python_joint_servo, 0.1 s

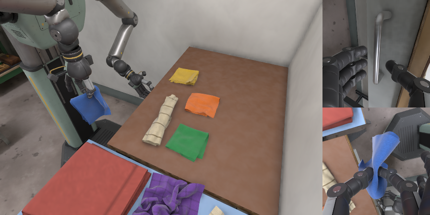R joints 120 37 -115 142 -68 9 22, 342 -157 977, 0 -1 -100, -99 17 0, 1, tips 0 -12 145, 23 77 145, 0 7 147, -23 78 145. L joints 8 48 -92 110 70 -29 -148, 398 201 729, 88 -5 -47, 47 -3 88, 30, tips 0 25 145, 23 -23 146, 0 -22 147, -23 -23 146. Torso joints 738. Base. Camera 844 -506 1429, -34 63 -70, 89 46 -2
right.servo_j([2.089, 0.642, -2.011, 2.480, -1.188, 0.165, 0.378])
right.gripper.move(0.001)
right.move_thumb(0.000, -0.012, 0.145)
right.move_index(0.023, 0.077, 0.145)
right.move_middle(0.000, 0.007, 0.147)
right.move_ring(-0.023, 0.078, 0.145)
left.servo_j([0.134, 0.836, -1.601, 1.927, 1.227, -0.506, -2.581])
left.gripper.move(0.030)
left.move_thumb(0.000, 0.025, 0.145)
left.move_index(0.023, -0.023, 0.146)
left.move_middle(0.000, -0.022, 0.147)
left.move_ring(-0.023, -0.023, 0.146)
torso.move(0.738)
base.move(0.000, 0.000, 0.000)

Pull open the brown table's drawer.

right.gripper.move(0.000)
right.move_thumb(0.000, 0.004, 0.137)
right.move_index(0.023, 0.078, 0.145)
right.move_middle(0.000, -0.018, 0.134)
left.gripper.move(0.024)
left.move_thumb(0.000, 0.020, 0.144)
left.move_index(0.023, -0.020, 0.146)
left.move_middle(0.000, -0.020, 0.146)
left.move_ring(-0.023, -0.021, 0.146)
